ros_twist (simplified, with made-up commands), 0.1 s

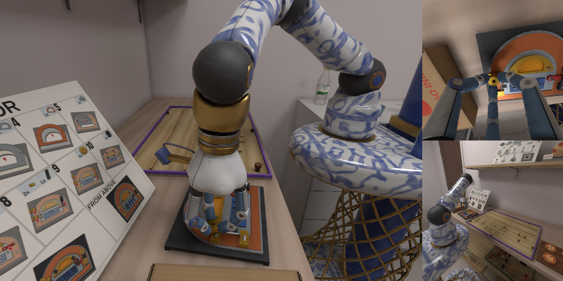R 462 387 58, 3 0 -100, -69 -72 -2, 17, tips 0 -15 146, 16 9 146, -13 8 146. Base. Camera 451 669 348, 5 -90 -42, -100 -6 1

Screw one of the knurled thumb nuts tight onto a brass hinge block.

twist: {linear: {x: 0.000, y: 0.000, z: 0.000}, angular: {x: 0.00, y: 0.00, z: 0.00}}
gripper: {position: 0.002}
thumb: {thumb_x: 0.000, thumb_y: 0.000, thumb_z: 0.000}
index: {index_x: 0.000, index_y: 0.000, index_z: 0.000}
middle: {middle_x: 0.000, middle_y: 0.000, middle_z: 0.000}
cmd_vel: {linear: {x: 0.000, y: 0.000}, angular: {z: 0.00}}
